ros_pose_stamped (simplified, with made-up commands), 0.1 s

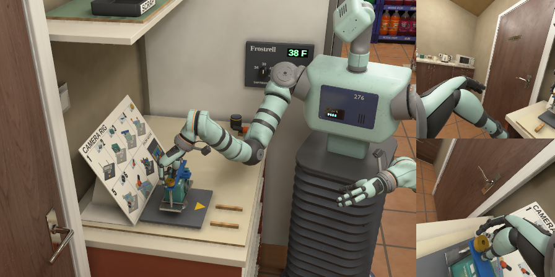R 580 -393 162, 0 0 -100, 75 -66 0, 9, tips -4 25 105, 29 54 105, 5 38 58. L 434 88 183, 26 -86 -45, -95 -16 -25, 81, tips 13 10 103, 18 -89 104, 3 -89 105. Base. Camera 1554 294 952, -76 -43 -48, -49 87 -1
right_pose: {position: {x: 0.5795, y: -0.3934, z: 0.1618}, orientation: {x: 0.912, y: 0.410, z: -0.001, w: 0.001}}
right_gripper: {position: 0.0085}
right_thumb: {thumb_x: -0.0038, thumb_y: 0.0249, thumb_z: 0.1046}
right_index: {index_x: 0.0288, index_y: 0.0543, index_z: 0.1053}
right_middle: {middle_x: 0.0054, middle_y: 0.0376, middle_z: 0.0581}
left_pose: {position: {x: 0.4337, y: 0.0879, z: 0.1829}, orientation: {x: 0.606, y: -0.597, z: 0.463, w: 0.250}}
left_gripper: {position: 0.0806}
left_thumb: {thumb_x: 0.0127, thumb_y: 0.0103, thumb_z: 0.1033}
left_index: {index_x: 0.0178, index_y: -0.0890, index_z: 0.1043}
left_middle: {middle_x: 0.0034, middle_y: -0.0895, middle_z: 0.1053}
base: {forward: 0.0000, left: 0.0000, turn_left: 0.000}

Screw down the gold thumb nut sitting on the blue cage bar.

right_pose: {position: {x: 0.5795, y: -0.3933, z: 0.1618}, orientation: {x: 0.912, y: 0.410, z: -0.001, w: 0.001}}
right_gripper: {position: 0.0006}
right_thumb: {thumb_x: 0.0040, thumb_y: 0.0334, thumb_z: 0.1046}
right_index: {index_x: 0.0230, index_y: 0.0458, index_z: 0.1033}
right_middle: {middle_x: 0.0055, middle_y: 0.0377, middle_z: 0.0582}
left_pose: {position: {x: 0.4339, y: 0.0879, z: 0.1828}, orientation: {x: 0.605, y: -0.597, z: 0.463, w: 0.249}}
base: {forward: 0.0001, left: 0.0001, turn_left: 0.000}
